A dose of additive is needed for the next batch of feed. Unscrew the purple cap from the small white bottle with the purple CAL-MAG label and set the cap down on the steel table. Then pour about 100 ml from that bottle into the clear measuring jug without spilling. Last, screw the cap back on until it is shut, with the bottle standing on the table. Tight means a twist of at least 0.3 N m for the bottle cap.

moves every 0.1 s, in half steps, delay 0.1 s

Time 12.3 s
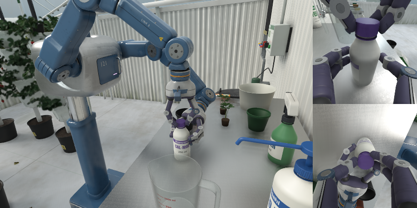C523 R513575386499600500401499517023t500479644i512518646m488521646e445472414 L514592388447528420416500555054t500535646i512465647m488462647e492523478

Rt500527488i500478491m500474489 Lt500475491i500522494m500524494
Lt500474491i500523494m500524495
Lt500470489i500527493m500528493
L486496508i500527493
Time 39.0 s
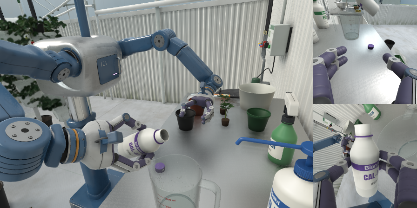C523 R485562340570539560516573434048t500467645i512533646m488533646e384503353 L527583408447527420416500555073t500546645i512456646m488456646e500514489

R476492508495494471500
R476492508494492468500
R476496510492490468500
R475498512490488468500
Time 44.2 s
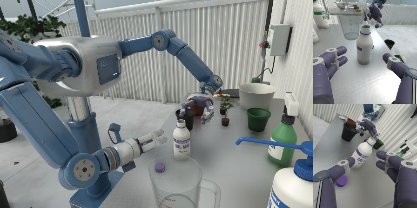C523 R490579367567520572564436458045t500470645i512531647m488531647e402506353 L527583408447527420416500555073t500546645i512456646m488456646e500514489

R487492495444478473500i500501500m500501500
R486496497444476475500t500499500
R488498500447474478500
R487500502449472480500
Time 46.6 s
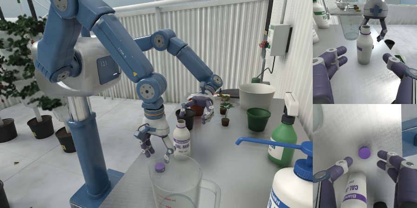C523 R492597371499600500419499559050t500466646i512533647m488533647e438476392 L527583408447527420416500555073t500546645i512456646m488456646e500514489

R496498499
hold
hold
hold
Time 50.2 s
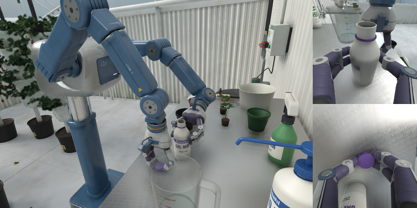C523 R493609372500600500419499558023t500480645i512520646m488520647e445483392 L514592388447527420416500555049t500533645i512467646m488466646e493523478

hold
hold
hold
hold
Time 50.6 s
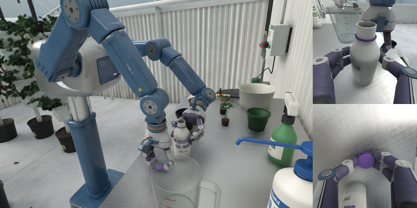C523 R493609372500600500419499558023t500480645i512520646m488520647e445483392 L514592388447527420416500555049t500533645i512467646m488467646e493523478

hold
R496494499
R496486499
R494466499
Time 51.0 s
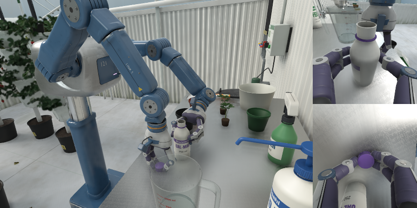C523 R493608372500600500419499558023t500480645i512520646m488520647e444483392 L514592388447527420416500555049t500533645i512467646m488467646e493523478

R494444501
R496420501
R496402499 L484500509
R496394501
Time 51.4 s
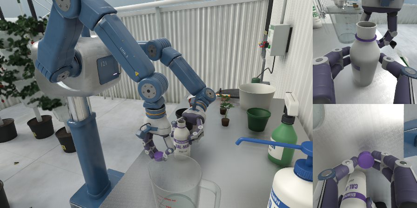C523 R493595372500600500419500558023t500480645i512520646m488520647e439476393 L514592388447527420416500555049t500533645i512467646m488467646e493523478

R501394504 L486502508
R514406513
R528422524
R544448535500502502500
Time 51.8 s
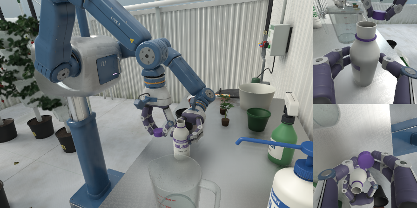C523 R495573374500600500419500558023t500480645i512520646m488520647e431465400 L513592388447527420416501555049t500533645i512467646m488467646e493523478

R555470541
R557492543
R553504541500502498500
R539510532
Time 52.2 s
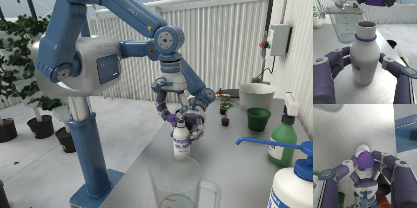C523 R507568382499600499419499559023t500480645i512520646m488520647e438466411 L514592388447527420416501555049t500533645i512468646m488467646e493523478

R525508521
R512504510
R503502505
hold
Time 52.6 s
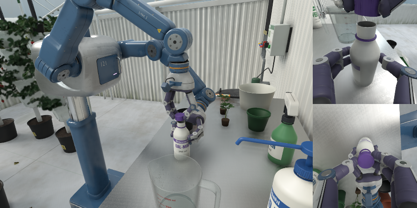C523 R513569386499600499420500560023t500480645i512520646m488520647e443469415 L514592388447527420416501555049t500533645i512468646m488467646e493523478

R498498502
hold
hold
hold
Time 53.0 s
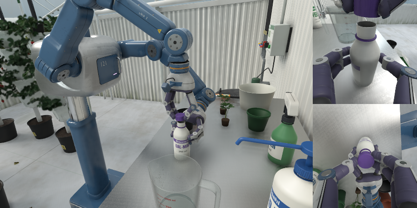C523 R513570386500600500420500560023t500480645i512520646m488520647e443469415 L514592388447527420416501555049t500533645i512468646m488467646e493523478

hold
hold
R497498504
hold
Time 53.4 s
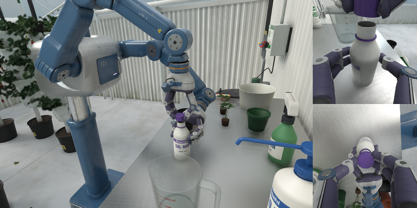C523 R513570386500600500420500560023t500480645i512520646m488520647e443469415 L514592388447527420416501555049t500533645i512468646m488467646e493523478

hold
R498500502
Rt500528486i500476490m500475489
R498502502
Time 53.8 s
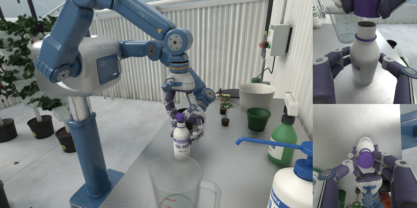C523 R513570386500600500420500560023t500480645i512520646m488520647e443470416 L514592388447527420416501555049t500533645i512468646m488467646e493523478

R499508504
R499514504
R499518504
R499518504
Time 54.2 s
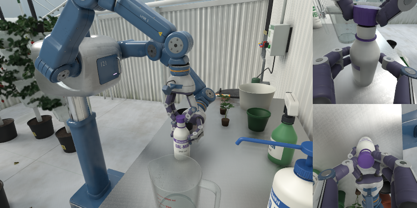C523 R513572387500600500420500560023t500480645i512520646m488520646e444470415 L514592388447527420416501555049t500533645i512468646m488467646e493523478

R498516502
R498512502500506500500
R498502502500516500500
R498500502500538500500
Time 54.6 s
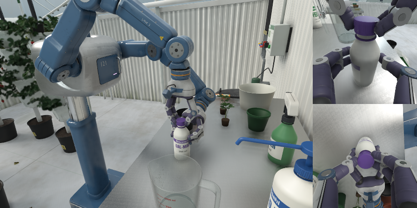C523 R513575387499600500422500563023t500480645i512520646m488520646e445472415 L514592388447527420416501555049t500533645i512467646m488467646e493523478

R498502500500566498500
R496502499500584498500
R496500499500590500500
R498500500500592500500
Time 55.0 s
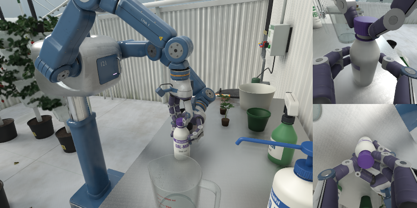C523 R513575387500600500462500593023t500480645i512520646m488520646e445472415 L514592388447527420416501555049t500533645i512467646m488467646e493523478

R498502500500594500500
R496502501500594500500
R496500501500596500500
R498500500498594500500
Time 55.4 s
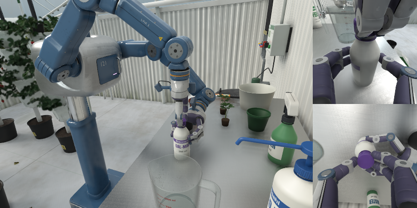C523 R513575387500600501541499591023t500480645i512520646m488520646e445472414 L514592388447527420416501555049t500533645i512467646m488467646e493523478

R498502500498594500500
R498500502500596500500
R498500502500594500500
R498502502500596500500
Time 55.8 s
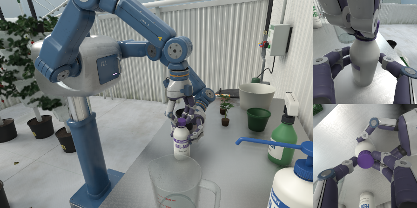C523 R513575387500600501586500551023t500479645i512520646m488519646e445472415 L514592388447527420416500555049t500533645i512467646m488467646e493523478

R498500502500596500500
R498500502500596500500
R498500502500594500500
R498500502500594500500
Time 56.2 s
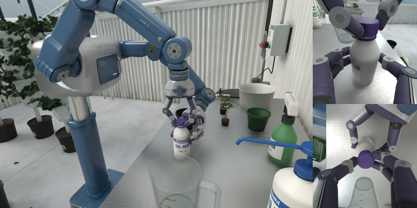C523 R513575387500600501598500482023t500479645i512520646m488519646e445471415 L514592388447527420416500555049t500533645i512467646m488467646e493523478

R498502502500596500500
R498502502500596500500
R498500502500594500500
R498500502500596500500
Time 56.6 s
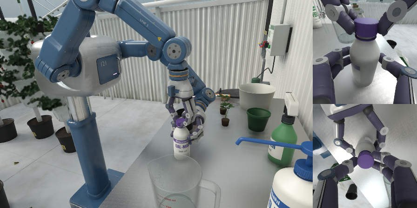C523 R513575387501600500554500416023t500479645i512520646m488519646e445471415 L514592388447527420416500555049t500533645i512467646m488467646e493523478

R500502502500594500500
R500502502500590500500
R498500502500586500500
R498500502500580500500
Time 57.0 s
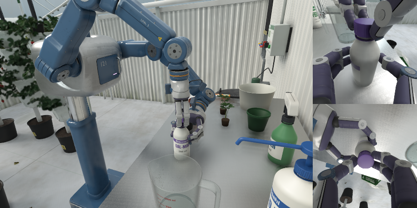C523 R513575388500600499488499401023t500479645i512520646m488519646e445471416 L514592388447527420416500555049t500533645i512467646m488467646e493523478

R498500502500572500500
R498500502502564500500
R498500502502560500500
R498500500500560500500
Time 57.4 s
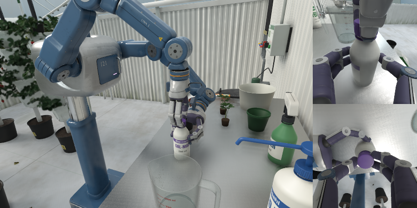C523 R513576388500600500442500418023t500479645i512520646m488520646e445472416 L513592389447527420417500555049t500533645i512467646m488466646e493523478

R500500500500562500500
R500500502500554500500
R498500502500538498500
R498500502500522498500 Lt500471490i500526493m500528492
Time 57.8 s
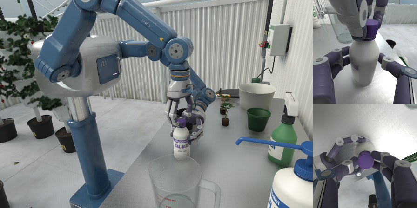C523 R513576388500600499418499442023t500480645i512519646m488520646e446472416 L513592389446527420417500556049t500532644i512466646m488465647e493524478

R498500502500512500500i500479491
hold
hold
R498500502
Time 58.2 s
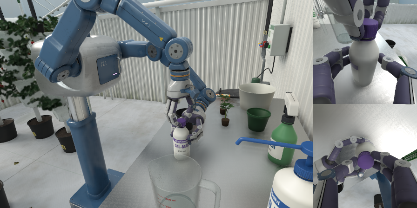C523 R513576388500600499415499447023t500480645i512519646m488521646e446472416 L513592389446527421418501557049t500532644i512466647m488465647e493524478

Rt500522491i500484495m500480493 Lt500478494i500520495m500522495
Rt500508497i500494498m500493498 Lt500492499i500507499m500508499
Rt500499500i500501500m500501500 Lt500501500i500499500m500499500
Rt500497500i500503500m500503500 Lt500503500i500497500m500497500
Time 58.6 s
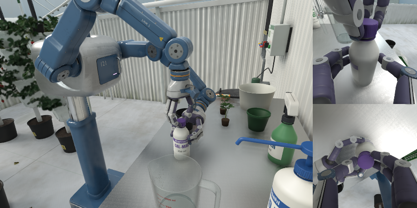C523 R513576387500600499415499447026t500478645i512520646m488522647e446472416 L513592389446527420417500556052t500533644i512465647m488464647e493524478

Rt500495500i500505500m500504500 Lt500504500i500496500m500496500
Rt500485500i500516500m500514500 Lt500512501i500489500m500489500
Rt500485500i500517500m500514500 Lt500514501i500491500m500491500
Rt500490500i500511500m500510500 Lt500510501m500495500
